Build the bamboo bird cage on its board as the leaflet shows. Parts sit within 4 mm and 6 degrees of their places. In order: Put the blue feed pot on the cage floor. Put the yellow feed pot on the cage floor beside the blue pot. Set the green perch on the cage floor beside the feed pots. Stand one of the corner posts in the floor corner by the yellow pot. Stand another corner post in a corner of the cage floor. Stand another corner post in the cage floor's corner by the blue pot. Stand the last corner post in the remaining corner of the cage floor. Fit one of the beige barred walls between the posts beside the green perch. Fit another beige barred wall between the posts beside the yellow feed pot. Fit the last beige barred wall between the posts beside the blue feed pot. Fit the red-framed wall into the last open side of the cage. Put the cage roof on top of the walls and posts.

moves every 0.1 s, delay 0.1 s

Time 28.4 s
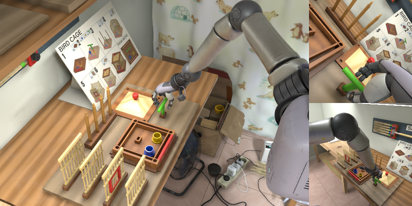C542 R508734507500600500408500539033t512517605i520562605m505562606r492534555e565627484

hold
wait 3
Rt500504500i500497500m500495500
R499499500t500505500i500496500m500494500
Rt500505500i500496500m500494500
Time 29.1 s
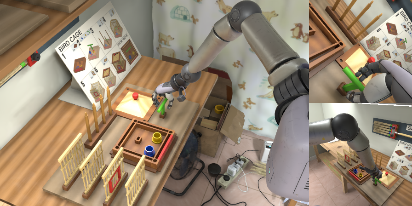C542 R508734507500600500408500539032t512517605i520562605m505561606r492534555e565627483

R499499500t500505500i500496500m500494500
Rt500504500i500496500m500494500
Rt500504500i500496500m500494499
Rt500504500i500496500m500494499
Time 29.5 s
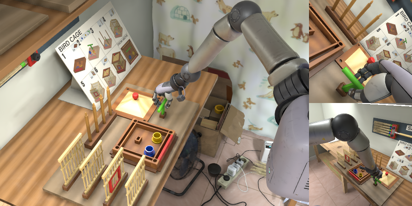C542 R507734508500600500408500539019t512523605i520556605m505553606r492534555e565627484

Rt500505500i500496500m500495500
Rt500505500i500496500m500496500
Rt500505500i500496500m500495500
Ri500496500m500497500
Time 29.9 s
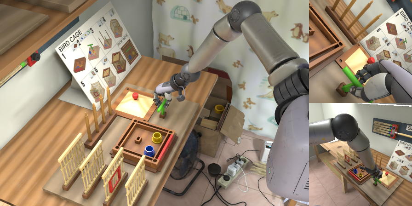C542 R507734508500600500408500539008t513528605i520551605m505547605r492534555e565627484

Rt500500499i500495500m500500499
R500499499t500500499i500495500
Rt500503499i500499500m500498499
Rt501511498i499499499m500495499r500500499
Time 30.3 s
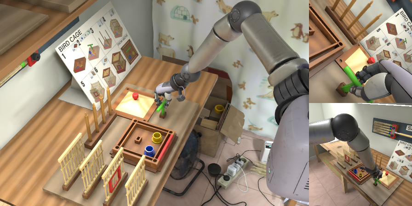C542 R507734508500600500408500539006t513528605i520547606m505547605r492534555e565627484

Rt502516495i498496498m500493497r500500498
Rr500500497
Rt501512496i499494498m499493497
Rr500497499
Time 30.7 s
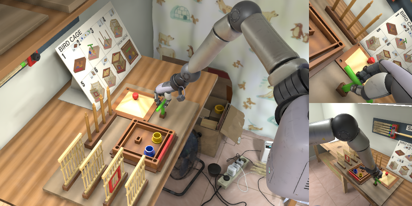C542 R507734508500600500408500539003t513531604i520548605m505546605r492534553e564627484

Rr500498500
Rt501512496r500498500
Rr500498501
hold
Rr500499501
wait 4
R500491499
R500482499
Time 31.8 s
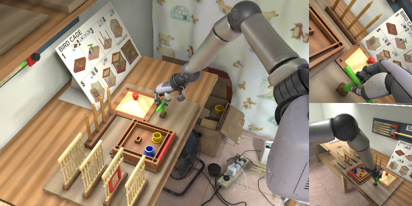C542 R507734508500600500408500539003t513531605i520547605m505546606r492530554e564627484

R499468497
R496458493499500499500
R486461481495500498500
R475471468491500496500
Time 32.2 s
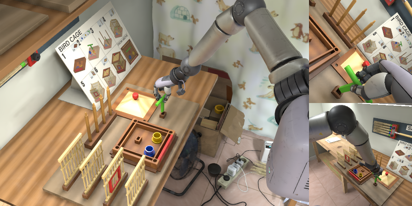C542 R506725507500600500408500539003t513531605i520547605m505546606r492530554e566621482

R466486457488501495500
R461497451487500494500
R459504448486500494500
R459506448486500495500
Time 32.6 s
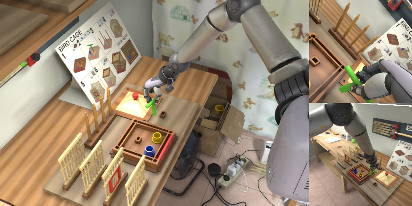C542 R497721494506599488408510539003t513531605i520547605m505546606r492530554e560616477

R462507451487500495500
R467506457489500496500
R477508469492500497500
R485509480494500499500
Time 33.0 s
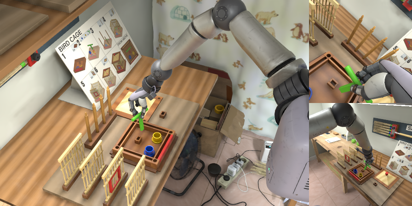C542 R485723479511596475409520537003t513531605i520547605m505546606r492530554e550619473

hold
R498504495
R500501498
hold
